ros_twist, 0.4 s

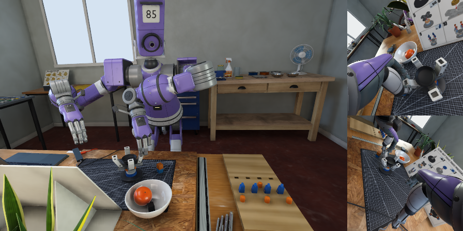R 416 -258 171, 0 -1 -100, 70 71 -1, 96, tips 15 -12 123, 21 106 124, 4 106 125, -13 107 122. L 446 13 118, -5 1 -100, -87 -49 4, 15, tips 16 -30 124, 23 -60 126, 7 -61 125, -10 -43 56. Base. Camera 1081 223 479, -94 -11 -32, -11 99 -4

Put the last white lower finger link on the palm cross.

right_twist: {linear: {x: 0.000, y: 0.000, z: 0.000}, angular: {x: 0.00, y: 0.00, z: 0.00}}
right_gripper: {position: 0.096}
right_thumb: {thumb_x: 0.000, thumb_y: 0.000, thumb_z: 0.000}
right_index: {index_x: 0.000, index_y: 0.000, index_z: 0.000}
right_middle: {middle_x: 0.000, middle_y: 0.000, middle_z: 0.000}
right_ring: {ring_x: 0.000, ring_y: 0.000, ring_z: 0.000}
left_twist: {linear: {x: 0.000, y: 0.000, z: 0.000}, angular: {x: 0.00, y: 0.00, z: 0.00}}
left_gripper: {position: 0.022}
left_thumb: {thumb_x: -0.005, thumb_y: 0.034, thumb_z: 0.007}
left_index: {index_x: 0.004, index_y: -0.027, index_z: 0.006}
left_middle: {middle_x: 0.002, middle_y: -0.018, middle_z: 0.004}
left_ring: {ring_x: 0.000, ring_y: 0.000, ring_z: 0.000}
cmd_vel: {linear: {x: 0.000, y: 0.000}, angular: {z: 0.000}}
